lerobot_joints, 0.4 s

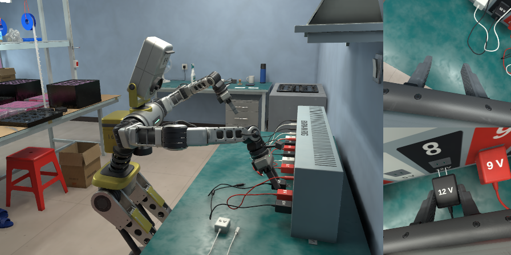R joints 104 39 -108 77 80 -62 51, 635 -252 68, 50 -6 -87, -13 -99 0, 39. L joints 116 75 -88 116 82 -91 51, 450 352 206, 54 11 -84, 20 -98 0, 54. Torso joints 276. Base. Camera 529 -1414 605, -17 95 -27, 98 17 -3
{"right_j1.pos": 103.6, "right_j2.pos": 38.5, "right_j3.pos": -108.4, "right_j4.pos": 77.3, "right_j5.pos": 79.6, "right_j6.pos": -62.1, "right_j7.pos": 51.2, "right_grip.pos": 35, "left_j1.pos": 115.6, "left_j2.pos": 74.9, "left_j3.pos": -87.7, "left_j4.pos": 116.4, "left_j5.pos": 81.6, "left_j6.pos": -91.1, "left_j7.pos": 51.4, "left_grip.pos": 49, "t1.pos": 275.9, "forward.pos": 0.0, "left.pos": 0.0, "turn_left.pos": 0.0}

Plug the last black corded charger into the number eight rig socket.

{"right_j1.pos": 104.5, "right_j2.pos": 37.4, "right_j3.pos": -110.1, "right_j4.pos": 75.8, "right_j5.pos": 81.2, "right_j6.pos": -61.1, "right_j7.pos": 50.6, "right_grip.pos": 26, "left_j1.pos": 115.6, "left_j2.pos": 75.0, "left_j3.pos": -87.7, "left_j4.pos": 116.4, "left_j5.pos": 81.6, "left_j6.pos": -91.1, "left_j7.pos": 51.3, "left_grip.pos": 49, "t1.pos": 275.7, "forward.pos": 0.1, "left.pos": 0.0, "turn_left.pos": 0.0}
